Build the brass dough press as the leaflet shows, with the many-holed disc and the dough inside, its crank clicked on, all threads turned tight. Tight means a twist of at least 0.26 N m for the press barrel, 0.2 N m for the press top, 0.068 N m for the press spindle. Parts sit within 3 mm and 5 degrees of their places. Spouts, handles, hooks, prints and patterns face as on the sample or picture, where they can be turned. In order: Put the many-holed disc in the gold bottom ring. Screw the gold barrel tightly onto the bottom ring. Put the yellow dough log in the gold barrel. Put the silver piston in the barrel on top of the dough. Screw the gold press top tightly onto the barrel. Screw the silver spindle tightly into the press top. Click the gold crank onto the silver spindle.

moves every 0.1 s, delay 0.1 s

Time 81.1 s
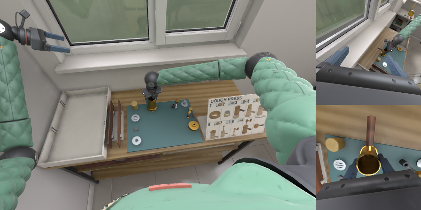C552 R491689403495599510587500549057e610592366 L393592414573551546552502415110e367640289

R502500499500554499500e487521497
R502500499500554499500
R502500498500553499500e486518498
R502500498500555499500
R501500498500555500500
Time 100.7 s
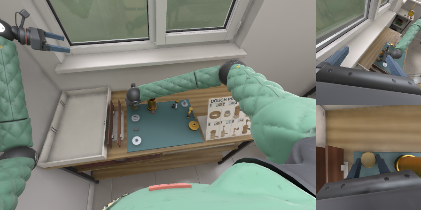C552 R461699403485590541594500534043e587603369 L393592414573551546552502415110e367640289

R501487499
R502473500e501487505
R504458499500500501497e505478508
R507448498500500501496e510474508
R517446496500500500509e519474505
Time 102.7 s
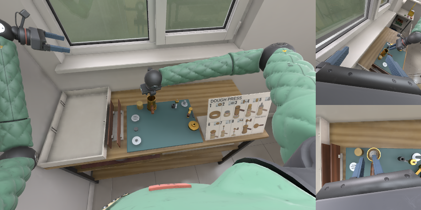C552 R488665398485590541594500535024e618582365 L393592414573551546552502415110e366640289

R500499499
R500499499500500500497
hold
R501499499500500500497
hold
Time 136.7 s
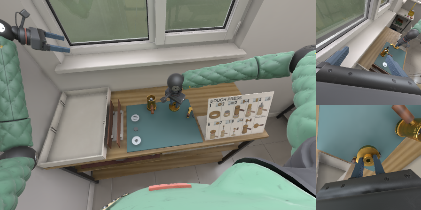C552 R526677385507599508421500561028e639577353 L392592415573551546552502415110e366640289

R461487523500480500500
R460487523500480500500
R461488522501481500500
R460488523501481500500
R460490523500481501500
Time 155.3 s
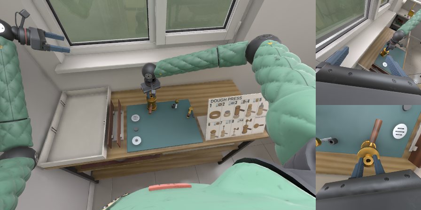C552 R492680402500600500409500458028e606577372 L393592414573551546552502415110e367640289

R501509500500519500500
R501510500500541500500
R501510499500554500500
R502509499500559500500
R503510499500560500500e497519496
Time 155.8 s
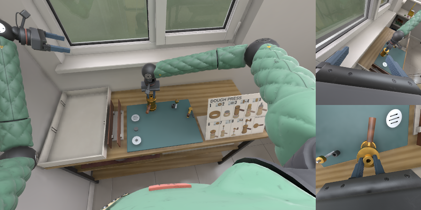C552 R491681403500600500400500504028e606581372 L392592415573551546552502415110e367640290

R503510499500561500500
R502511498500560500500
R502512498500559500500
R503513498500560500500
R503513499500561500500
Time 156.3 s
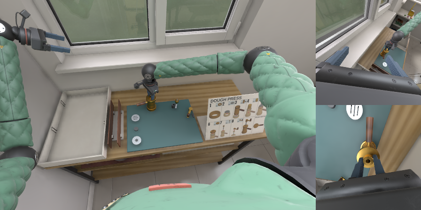C552 R491681403500600500452500588028e607588369 L392592415573551546552502415110e367640290

R503514499500560500500e497520494
R503514499500560500500
R504514498500559500500
R504514497500553500500
R504514497500540500500
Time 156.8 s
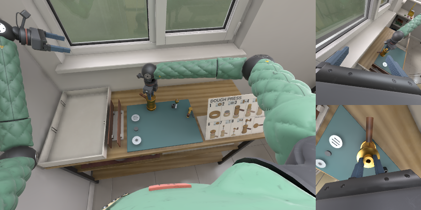C552 R491681404500600500550500587028e608595366 L392593415573551546552502415110e367640290

R503514498500523500500
R503514498500512500500
hold
hold
R502507498
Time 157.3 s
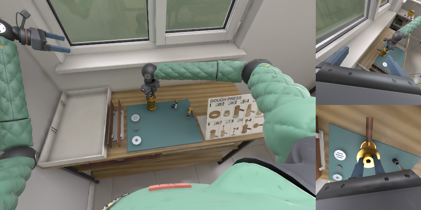C552 R491681404500600500577500563028e609598365 L392592415573551546552502415110e367640290

R501500498500504500515
R501499498
hold
hold
R502497499500500500500
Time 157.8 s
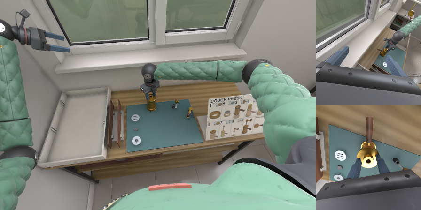C553 R491680402500600500579500561042e609598363 L393592415573551546552502415110e367640289

R502487499500497500500
R504477499500493500500
R515476499500487500500
R528481499500483500500
R537492498500481500500
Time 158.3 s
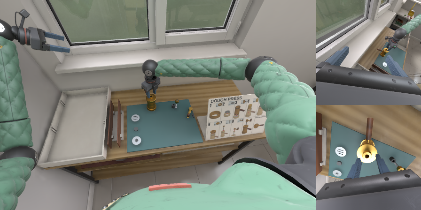C552 R494674402500600500573500569043e613594364 L393592414573551546552502415110e367640289

R540500498500481500503
R540506498500481500500e524491490
R540508499500481500500
R540509499500480500500
R540510498499481500500
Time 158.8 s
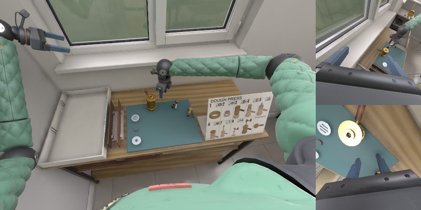C552 R513674402500600500545500589046e628588357 L392592414573551546552502415110e366640289

R540510498500481500500
R538509498500481500500
R530509498500484500500
R522508499500487500500
R511505499500492499500
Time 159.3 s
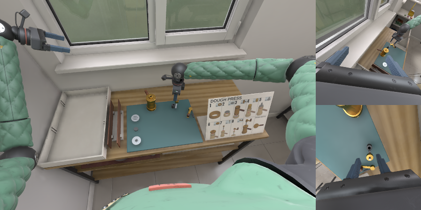C552 R532679401500600500514500599046e641585349 L392592415573551546552502415110e366640289

R503501499
hold
hold
hold
hold
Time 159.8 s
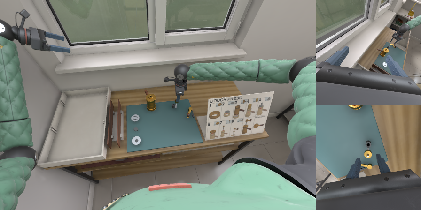C552 R535681401500600500506500600046e643584347 L392592415573551546552502415110e366640289

R499499498
hold
hold
R499498499
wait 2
R499501498
R500504498
R500506498
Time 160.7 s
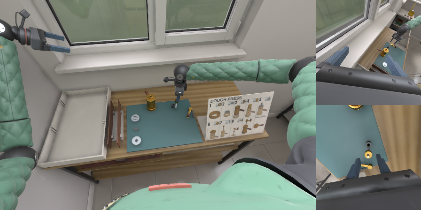C552 R535681401500600500507500600046e642585348 L392592415573551546552502415110e366640289

R500506499
R499509498
R499513498e491506505
R500515498
R500513500
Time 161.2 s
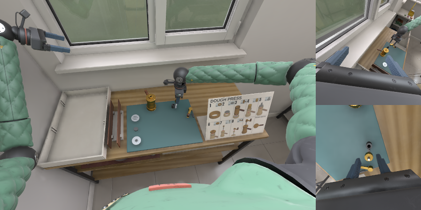C552 R535686400500600499507501600046e641587348 L392592415573551546552502415110e366640289

R500510499
R499504499
hold
hold
R500498498500500500460
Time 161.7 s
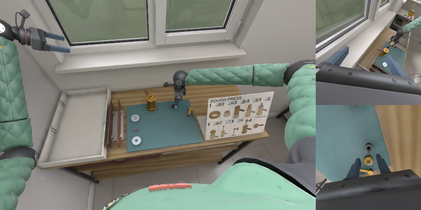C552 R535692400500600500507500600046e640588348 L392592415573551546552502415110e366640289

R500498499500500500460
R500499499500500500460
R499499499500500500471
R499497499
R499488499501499500500
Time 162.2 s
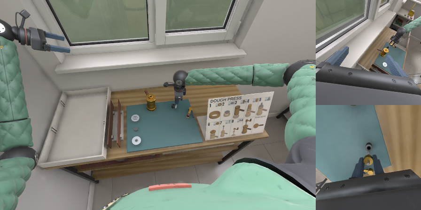C552 R535691401500600499507501600026e640588348 L392592415573551546552502415110e366640289

R500477499501496500500
R499468499500490500500
R497466499500485500500
R491468499500482500500
R485470500500481500500
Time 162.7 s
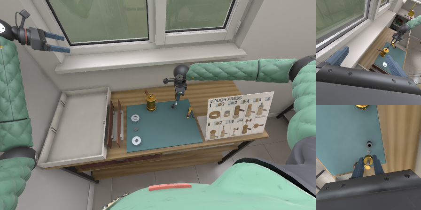C552 R534679400500600500491500600026e642584348 L392592414573551546552502415110e366640289

R479474500500480500500e483491516
R476476501500480500500
R475479501500481500500
R473480500500481500500
R473481500500481500500
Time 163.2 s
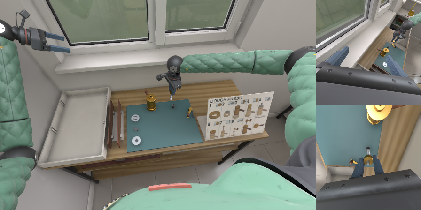C552 R523668401500600500457500590026e637579354 L392593415573551546552502415110e366640289

R472482500500481500500
R472483501500481500500
R472484501500481500500
R472483501500481500500
R472484500500481500500
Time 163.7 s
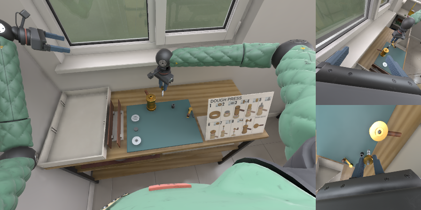C552 R509659403500600500429500570026e627576361 L393592414573551546552502415110e366640289

R472485500500482500500
R471487500500481500500
R476494500500484500500e472497514
R482500500501487500500e476500511
R490502500501492500500
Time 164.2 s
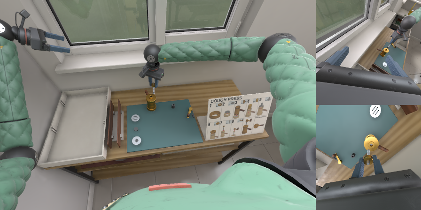C553 R495655404501600500410501544026e615574368 L393592414573551546552502415110e366640289

R495501499500496501500
R499499499
R501498499500499500500
hold
hold
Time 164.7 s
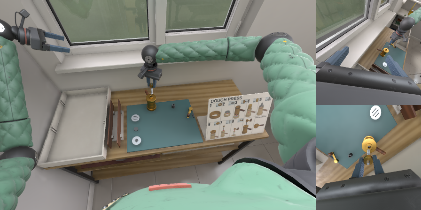C553 R493655404500600500408500539026e613574369 L393592414573551546552502415110e366640289

hold
hold
R501499499
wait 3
R498501497
R495503495
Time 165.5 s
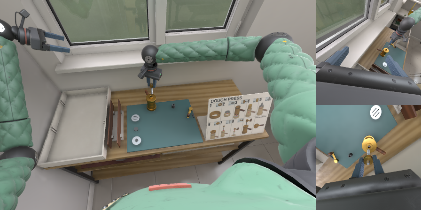C553 R493656404500600500408500539026e613574369 L393592414573551546552502415110e366640289

R494504495500500499500
R496504497
R499504498
R501503498
R501502498
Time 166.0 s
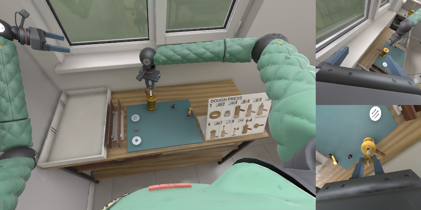C553 R491658403501600500408501539026e610576370 L393592414573551546552502415110e367640289

R501502498
R501503499
R500503499500504500500
R501502499500522500500
R501502499500541501500
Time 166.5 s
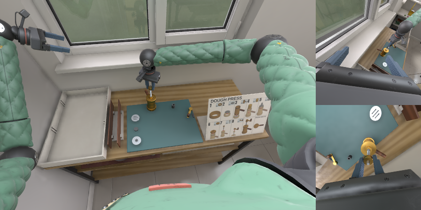C552 R491660403501600500409501541026e610576370 L393592414573551546552502415110e366640289

R502502499500552501500
R502502499500554500500
R501502499500556500500e496513498
R501502498500555500500
R501502498500554500500
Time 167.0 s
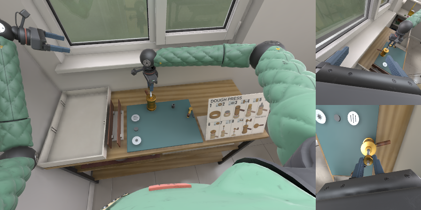C552 R491660403501600499471501596026e611582369 L393592415573551546552502415110e366640289

R501502498500555500500
R501502499500555500500
R501502499500555500500e497514497
R501502498500555500500
R501502498501555500500
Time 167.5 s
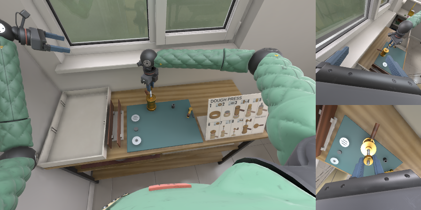C552 R491660403500600499554501584026e612588366 L393593415573551546552502415110e367640289

R501502499500555500500
R501502499500555500500
R501502499500556500500e494515497
R501502499500555500500
R500502499500554500500
